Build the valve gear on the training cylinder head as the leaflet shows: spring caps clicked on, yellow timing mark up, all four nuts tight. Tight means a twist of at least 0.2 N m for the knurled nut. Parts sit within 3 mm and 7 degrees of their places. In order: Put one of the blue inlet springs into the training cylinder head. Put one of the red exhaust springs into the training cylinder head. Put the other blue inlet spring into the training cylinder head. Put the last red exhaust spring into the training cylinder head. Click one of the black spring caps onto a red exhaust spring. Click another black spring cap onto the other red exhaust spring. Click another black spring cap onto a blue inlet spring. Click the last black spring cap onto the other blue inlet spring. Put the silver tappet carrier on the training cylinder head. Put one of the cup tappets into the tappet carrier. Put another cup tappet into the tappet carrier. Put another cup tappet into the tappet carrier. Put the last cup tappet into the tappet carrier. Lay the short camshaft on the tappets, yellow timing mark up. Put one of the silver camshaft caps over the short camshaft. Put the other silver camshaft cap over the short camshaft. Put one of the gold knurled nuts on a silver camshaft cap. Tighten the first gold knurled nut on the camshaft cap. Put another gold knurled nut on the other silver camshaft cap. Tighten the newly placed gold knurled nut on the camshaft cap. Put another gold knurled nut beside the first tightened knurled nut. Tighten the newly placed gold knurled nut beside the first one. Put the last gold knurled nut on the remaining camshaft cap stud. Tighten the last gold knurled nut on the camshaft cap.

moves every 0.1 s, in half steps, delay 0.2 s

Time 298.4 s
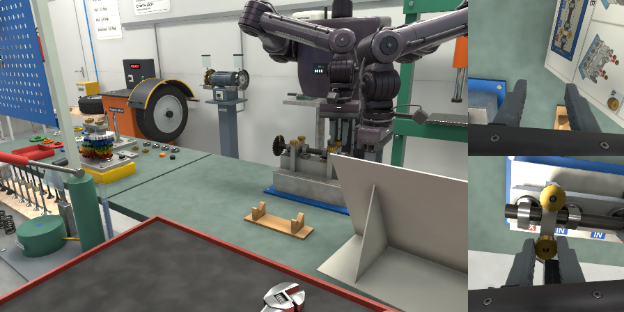C519 R576580503500600500415500553023e518486544 L578583442500600500438500421041e645493466

R495498502500612500500e502500499
R495498502500612500500e502502499
R495498504500612500500e502500499
R495498504500612500500e499504498
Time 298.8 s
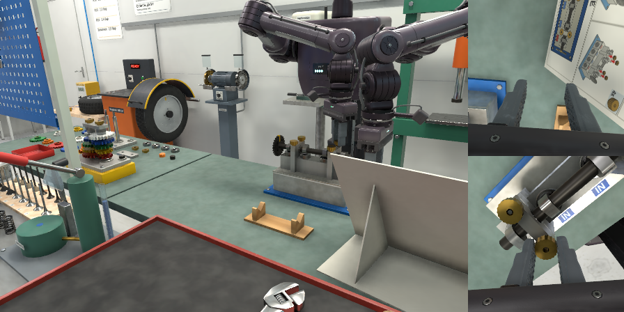C519 R576580503501600500484500599023e518486544 L578583442500600500438500421041e645493466

R495498504500612500500e504494500
R495496504502612499500
R495496504502612499500e502502499
R495496504502612499500e502500499
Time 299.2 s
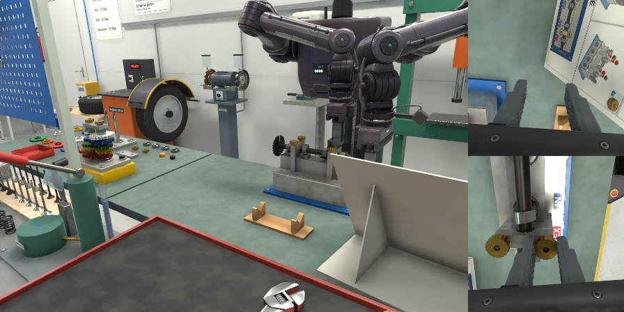C519 R576580503500600499563500577023e518485544 L578583442500600500438500421041e645493466

R495496504500604500500
R495496504500566500500
hold
R495496504500504500500
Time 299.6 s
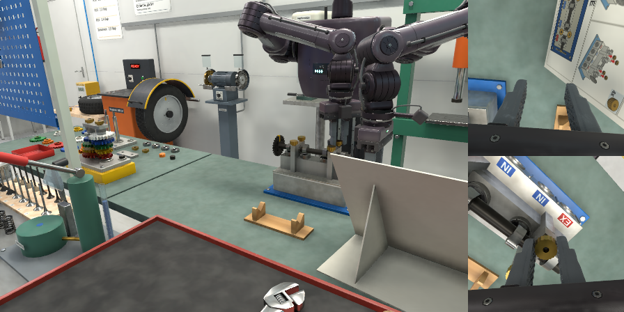C519 R576580503500600499600500506023e517487544 L578583442500600500438500421041e645493466

hold
R500498504
hold
hold
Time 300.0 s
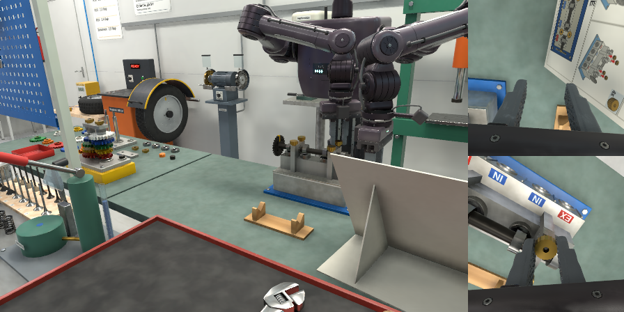C519 R576580503500600499600500496023e517488544 L578583442500600500438500421041e645493466

hold
hold
hold
hold
hold
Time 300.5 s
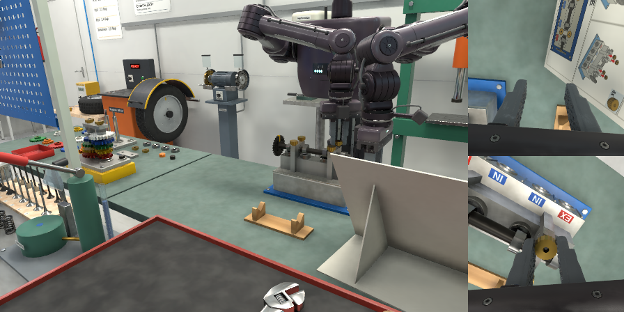C519 R576580503500600499600500496023e517488544 L578583442500600500438500421041e645493466

R500498504500500500514
R498498505500500500510
R495496504500498500500
hold
R498498505500492500500
R500500504500454500500
R501498502500410500500
R501498502500390500500e516468506
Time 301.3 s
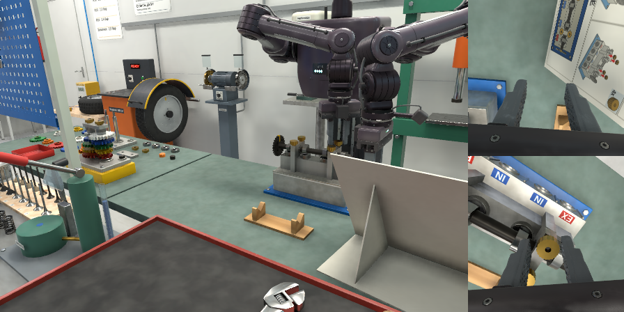C519 R575580504500600500600500499033e517488544 L578583442500600500438500421041e645493466

R500498504500386500500
R500498504500386500500
R499498503498386501500e520468506
R499498503498388501500
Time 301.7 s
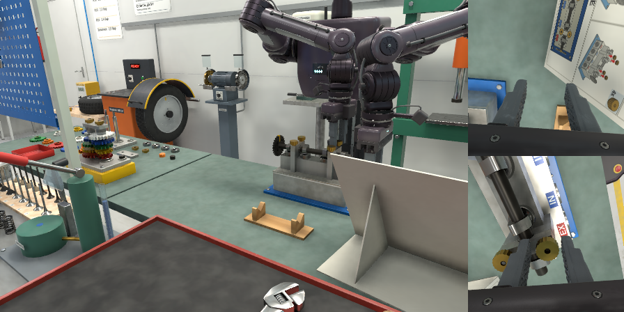C519 R575580503500600500573500569033e520482545 L578583442500600500438500421041e645494466

R502498504500388500500e524468509
R502500504500386500500
R499498503500386500500
R499498503500386500500e527466512
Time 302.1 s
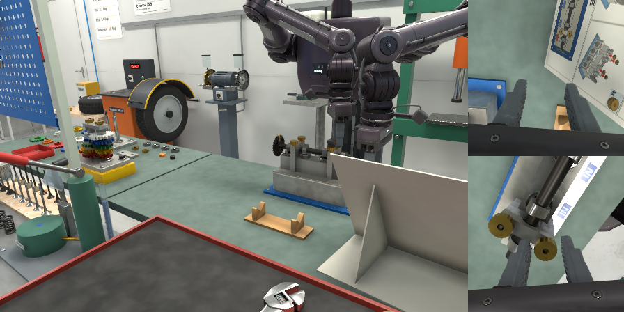C519 R575580503500600500506500600033e524475547 L578583442500600500438500421041e645494466

R499498503497386499500
R500498504498386501500
R500498504500388500500e520486506
R499498503500388500500e507496501
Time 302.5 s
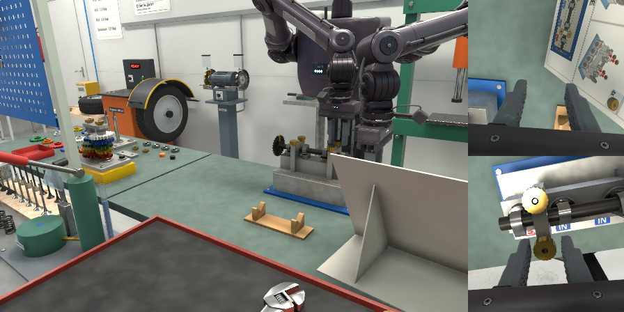C519 R575580503500600500420500560033e530468549 L578583442500600500438500421041e645493466

R499498503500386500500e504498500
R499500503500386500500e504500498
R499500503500386500500e496506495
R501498502499386498500e497504497
